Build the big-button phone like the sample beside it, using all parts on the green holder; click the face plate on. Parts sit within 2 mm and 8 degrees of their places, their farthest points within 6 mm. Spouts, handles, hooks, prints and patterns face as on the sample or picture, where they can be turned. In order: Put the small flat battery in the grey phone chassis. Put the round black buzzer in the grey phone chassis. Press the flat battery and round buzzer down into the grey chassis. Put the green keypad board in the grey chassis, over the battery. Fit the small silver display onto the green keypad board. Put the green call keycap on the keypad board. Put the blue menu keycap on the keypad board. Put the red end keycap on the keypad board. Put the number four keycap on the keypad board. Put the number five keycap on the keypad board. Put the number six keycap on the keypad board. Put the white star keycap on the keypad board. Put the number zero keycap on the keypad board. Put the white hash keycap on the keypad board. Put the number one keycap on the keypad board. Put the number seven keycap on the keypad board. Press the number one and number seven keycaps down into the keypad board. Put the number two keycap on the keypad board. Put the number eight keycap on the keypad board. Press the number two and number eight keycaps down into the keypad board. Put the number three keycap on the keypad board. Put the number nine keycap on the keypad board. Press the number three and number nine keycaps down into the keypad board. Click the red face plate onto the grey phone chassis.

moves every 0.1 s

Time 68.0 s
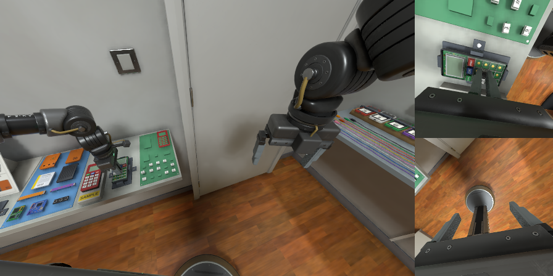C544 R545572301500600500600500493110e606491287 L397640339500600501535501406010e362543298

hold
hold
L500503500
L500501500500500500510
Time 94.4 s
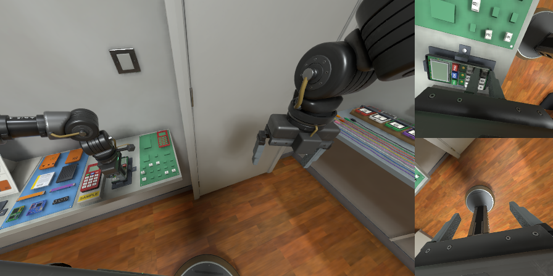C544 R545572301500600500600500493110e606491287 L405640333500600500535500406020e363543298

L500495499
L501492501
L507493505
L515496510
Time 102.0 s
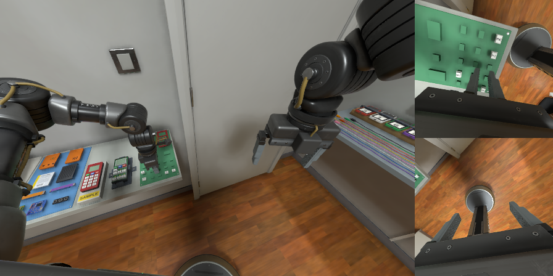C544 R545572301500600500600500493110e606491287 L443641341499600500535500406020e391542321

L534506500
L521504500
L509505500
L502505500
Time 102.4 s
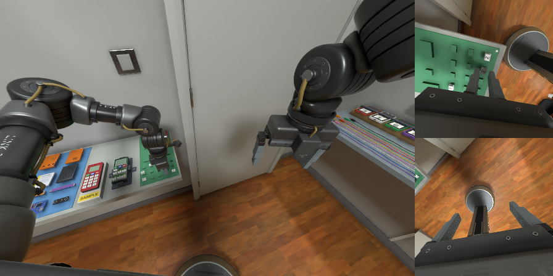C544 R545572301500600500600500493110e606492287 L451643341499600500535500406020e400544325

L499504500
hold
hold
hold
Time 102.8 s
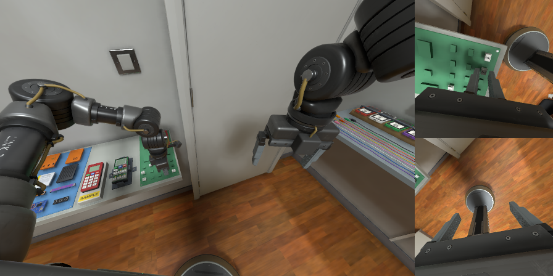C544 R545572301500600500600500493110e606492287 L451644341500600500535500406020e400545325

L500503500
L500505500
L500505500
hold
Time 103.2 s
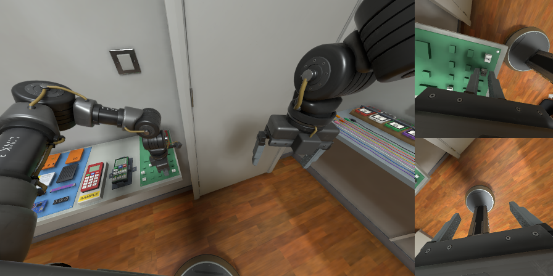C544 R545572301500600500600500493110e606492287 L451646341500600500535500406020e401546326

hold
L501500500500501500487
hold
hold
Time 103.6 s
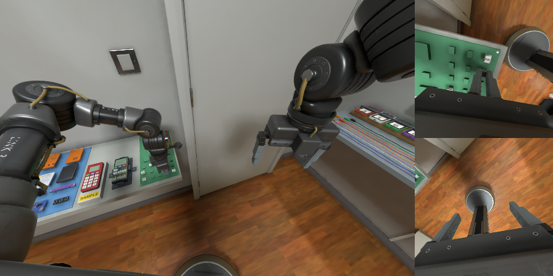C544 R545572301500600500600500493110e606492287 L451646341500600500534500406010e401546326

hold
L500499500
L500494500
L499489500500500500490
L494490499
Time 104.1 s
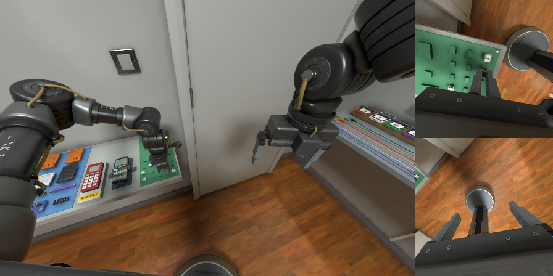C544 R545572301500600500600500493110e606492287 L451644341500600500534500406010e400545325

L486492497
L474494495
L462493494
L454493493
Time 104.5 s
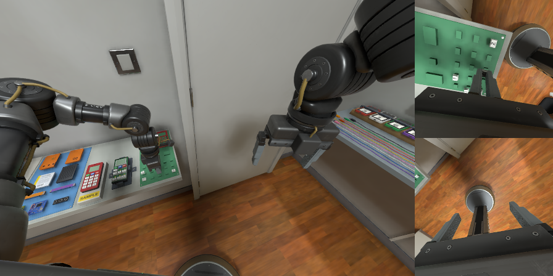C544 R545572301500600500600500493110e606492287 L441641340500600500534500406010e391543321

L449493493e459493473
L448493492e459494470
L448493492500499500500e459496467
L448494492e462498466
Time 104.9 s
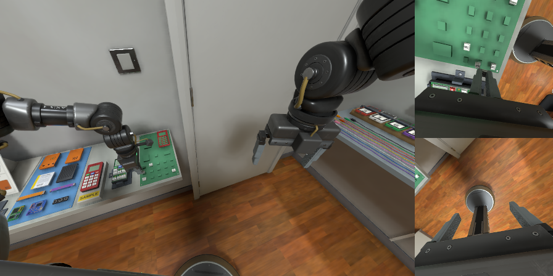C544 R545572301500600500600500493110e606491287 L420637337500600500534500406010e374540309

L448496492
L452496493
L457497493
L469499495
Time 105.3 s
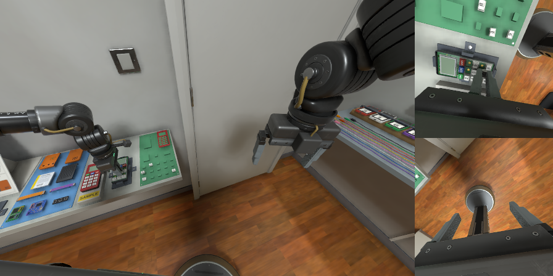C544 R545571301500600500600500493110e606491287 L400636334500600500534500406010e361541295

L480501497
L491504499
L497506500
L500505500
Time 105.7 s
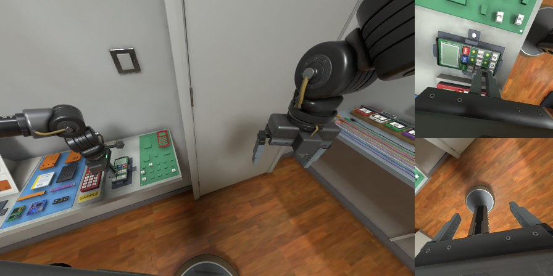C544 R545572301500600500600500493110e606491287 L395637333500600500535500406010e358542292

hold
hold
hold
L501502500
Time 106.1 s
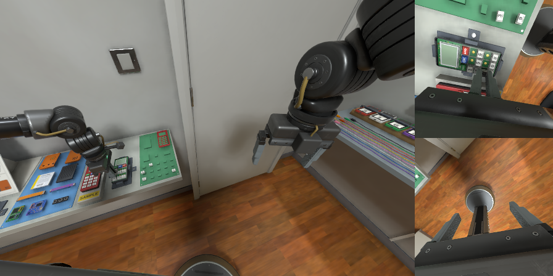C544 R545572301500600500600500493110e606491287 L395638333500600500535500406010e358542292

L501504500
L501505500
L500505500
hold
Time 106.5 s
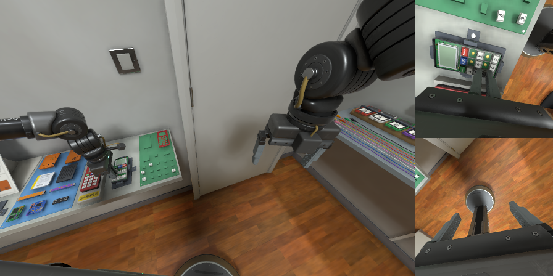C544 R545572301500600500600500493110e606491287 L395639333500600500535500406010e359543293

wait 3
L500501500
L500500500500500500510
hold
hold
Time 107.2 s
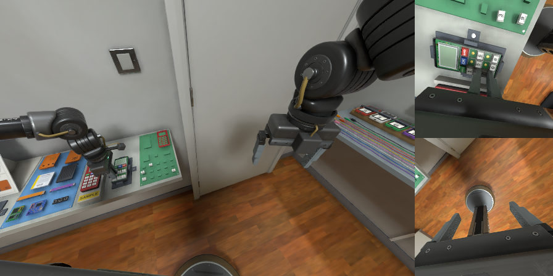C544 R545572301500600500600500493110e606491287 L395639333500600500535500406019e359543293

hold
L501499499
L501496499
L500493501
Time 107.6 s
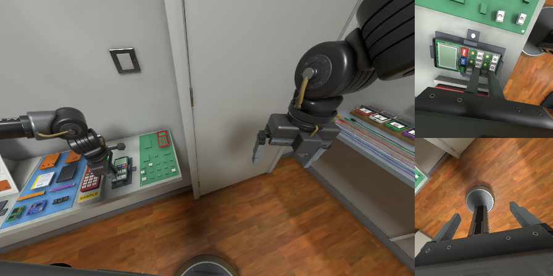C544 R545572301500600500600500493110e606491287 L395639333500600500535500406020e359543292

L497494507
L494498512
L495503510
L498508505
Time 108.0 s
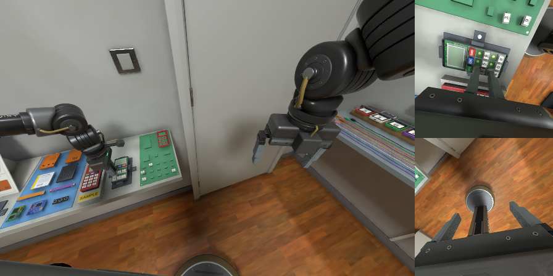C544 R545572301500600500600500493110e606491287 L393638336500600500535500406020e359543293

L499512502
L499513501
L499512500
hold
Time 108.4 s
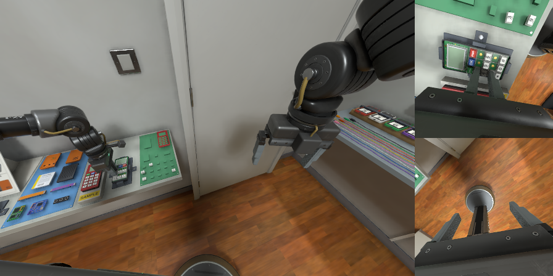C543 R545572301500600501600500493110e605491288 L393640338499600501535501406020e359544295

hold
hold
hold
L500505499
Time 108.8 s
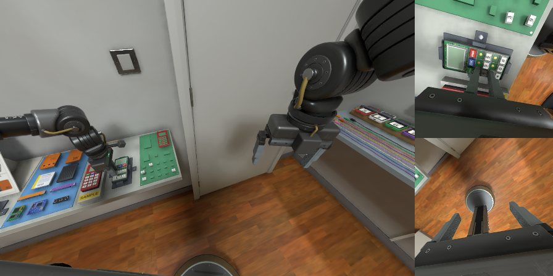C543 R545572301500600500600500493110e606491288 L393639338499600501535501406020e359544295

L500498499
L501496499
L502494499
L507494499
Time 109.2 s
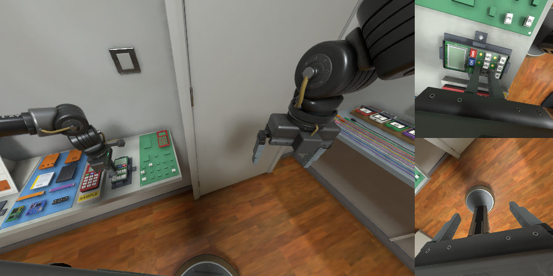C544 R545571301500600500600500493110e606491286 L394638337500600500535500406020e360543293

L513495500
L523498503
L533501505
L544502506
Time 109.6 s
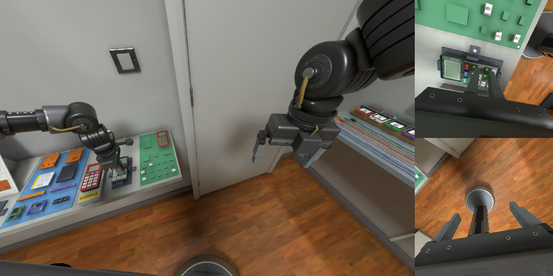C544 R545571301500600500600500493110e606491286 L405637338500600500535500406020e364542299

L551502505
L554502505e533498532
L554503506e537497532
L554503507
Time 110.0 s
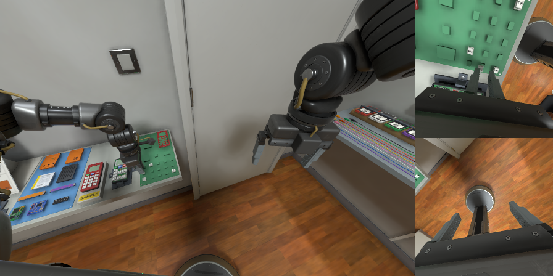C544 R545572301500600500600500493110e606491287 L426639341499600500535500406020e377542312

L553504506
L554504506
L552505506
L547505505
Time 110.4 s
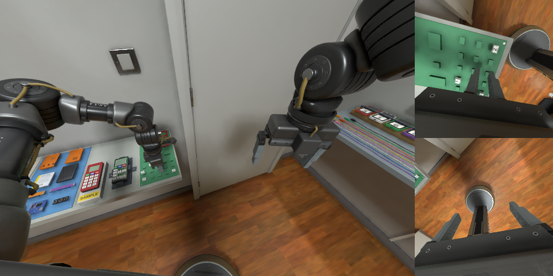C544 R545572301500600500600500493110e606491287 L448641343499600500535500406020e395544323

L540505504
L529504503
L518504502
L508505501e509501503
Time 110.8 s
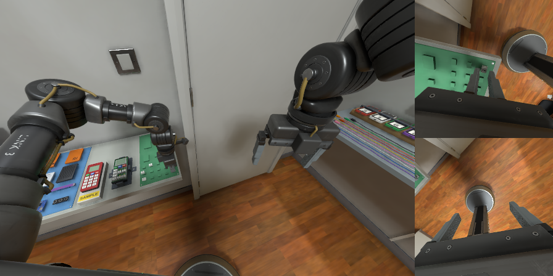C544 R545572301500600500600500493110e606491287 L459642344500600500535500406020e406546328

L502505500
L499503500
hold
hold
L501504500
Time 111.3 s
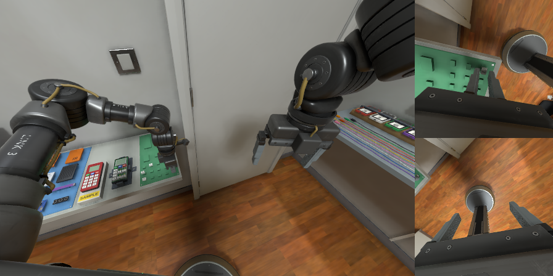C544 R545572301500600500600500493110e606491287 L459644344500600500535500406020e407546328

L501506500500501500500
L500505500
hold
L500500500
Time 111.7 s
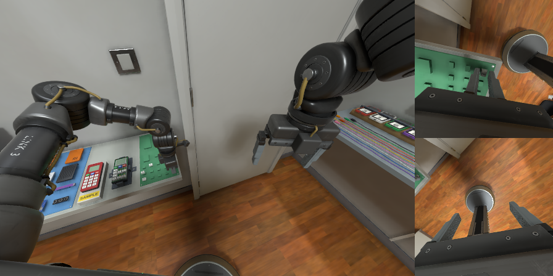C544 R545572301500600500600500493110e606491287 L459645344500600500534500406020e408547328

L500500500500500500487
hold
hold
hold
L500499500
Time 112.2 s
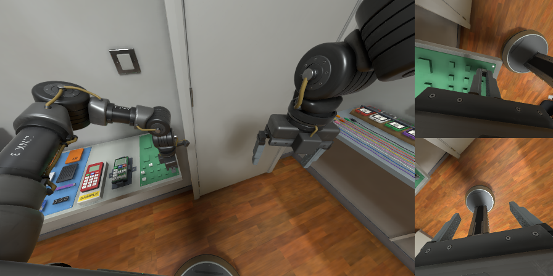C544 R545572301500600500600500493110e606491287 L459645344500600500534500406010e408547328

L500494500
L499489500
L494489499
L485493499
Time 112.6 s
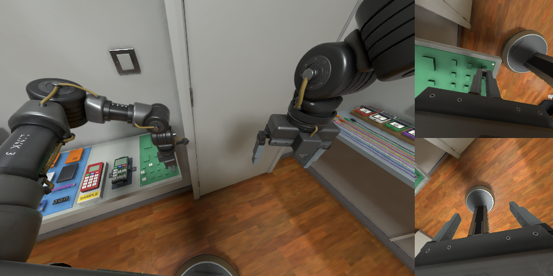C544 R545572301500600500600500493110e606491287 L458642344500600500534500406010e406545328

L471494499
L458493499
L448493498
L443493497
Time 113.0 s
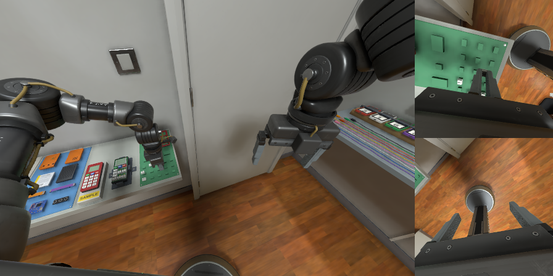C544 R545572301500600500600500493110e606491287 L443640344500600500534500406010e393543322

L441493497e455493472
L442494497e457493470
L443495497e460495469
L443495498
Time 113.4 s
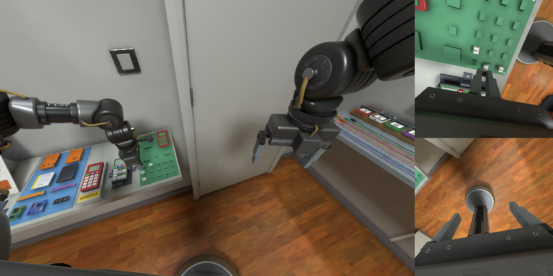C544 R545572301500600500600500493110e606491287 L419637343500600500534500406010e375541310

L446496498
L452498498
L465499499500499500500
L478501499
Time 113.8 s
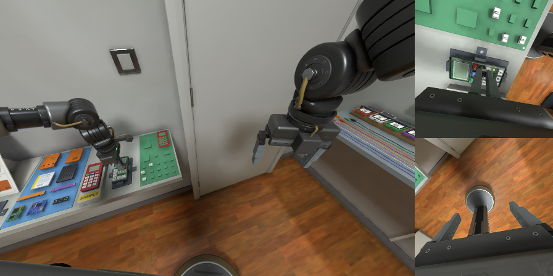C544 R545572301500600500600500493110e606491287 L399636342500600500534500406010e364542299

L490504500
L497506500
L500505500
hold
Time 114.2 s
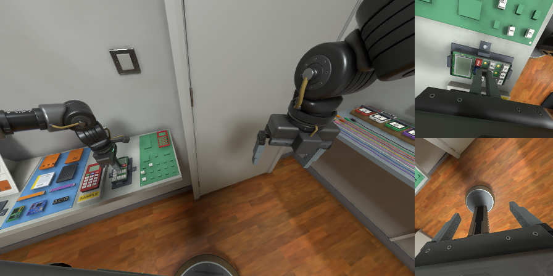C544 R545572301500600500600500493110e606491287 L396638342500600500535500406010e363543298

hold
hold
L501501501
L501503501
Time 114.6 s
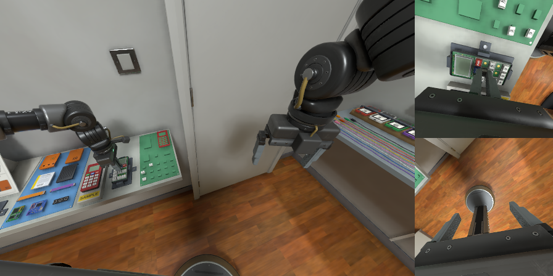C544 R545572301500600500600500493110e606491287 L396638342500600500535500406010e363543298

L500505501
L500505500
L500503500
hold
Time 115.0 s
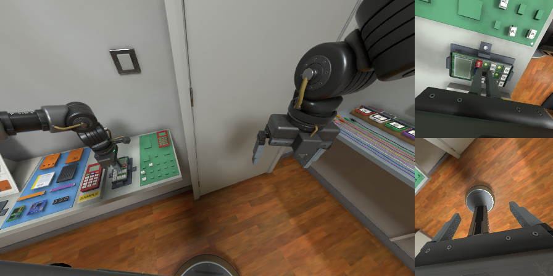C544 R545572301500600500600500493110e606491287 L396639343500600500535500406010e363544299

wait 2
L500501500
L500499500
L500498500
L499498499
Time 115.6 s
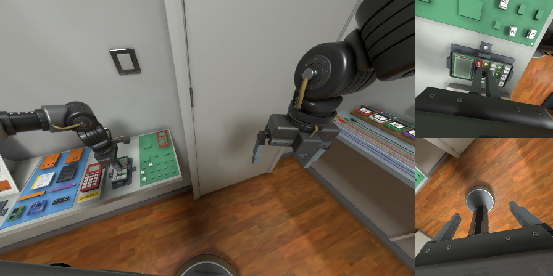C544 R545572301500600500600500493110e606491287 L397639342500600500535500406010e363543298

hold
L500500499
L500502500
L500504500
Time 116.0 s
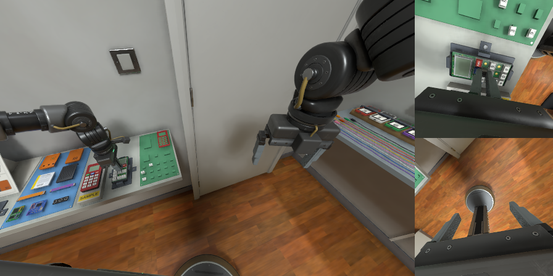C544 R545572301500600500600500493110e606491287 L396639342500600500535500406010e363544298

L500504500
hold
hold
L500501500
L500500500500500500510
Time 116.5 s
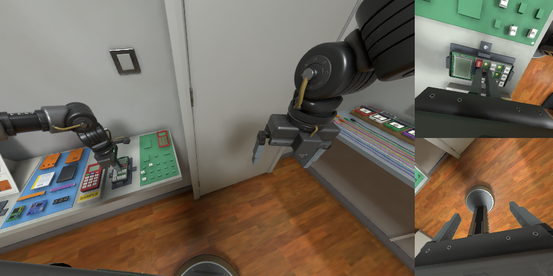C544 R545572301500600500600500493110e606491287 L396640342500600500535500406010e363544299

L500500500500500500509
hold
hold
L500499500
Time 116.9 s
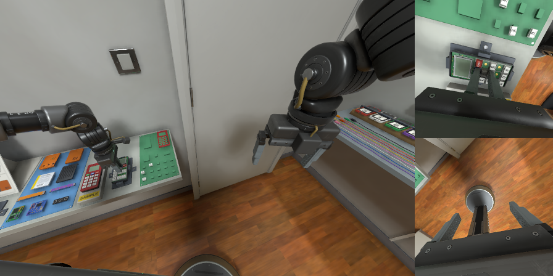C544 R545572301500600500600500493110e606491287 L396639342500600500535500406019e363544298

L500496500
L502493501
L511494503
L522496507e513494514
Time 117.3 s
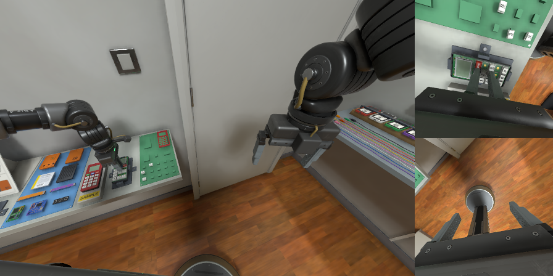C544 R545572301500600500600500493110e606491287 L399637343500600500535500406019e364543299

L536501511e523495524
L546504515
L552507517
L550509517
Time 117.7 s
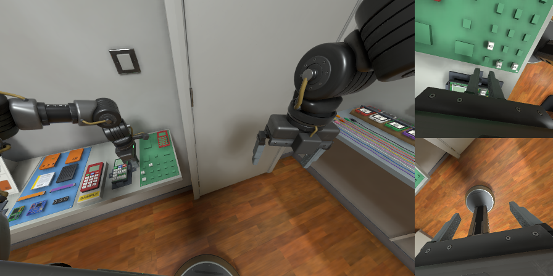C544 R545572301500600500600500493110e606491287 L417639349500600500535500406019e375542310

L542510514500501500500
L530509509
L516508505
L505506502
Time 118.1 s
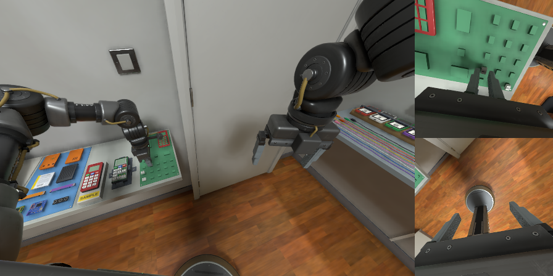C544 R545572301500600500600500493110e606491287 L428643353500600500534500406019e386545319

hold
L499501499
hold
hold
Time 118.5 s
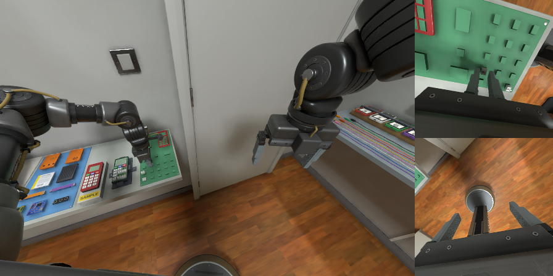C544 R545572301500600500600500493110e606491287 L428644353500600500534500406019e387546319

hold
L500503500
L500506500
hold
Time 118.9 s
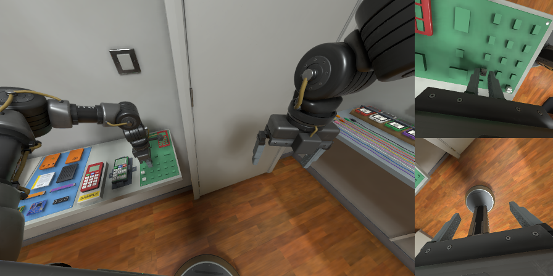C544 R545572301500600500600500493110e606491287 L428645353500600500534500406019e387547319

hold
hold
L500500499500500500487
hold
L500500500
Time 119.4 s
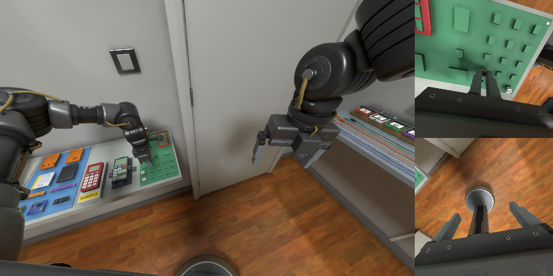C544 R545572301500600500600500493110e606491287 L428645352500600500534500406010e387547319

hold
L500497500
L500492500
L495488497
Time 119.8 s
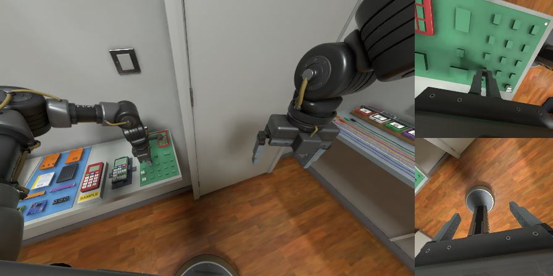C544 R545572301500600500600500493110e606491287 L428643352500600500534500406010e387546319

L487487491
L474487484
L461487477
L454488472e459491465
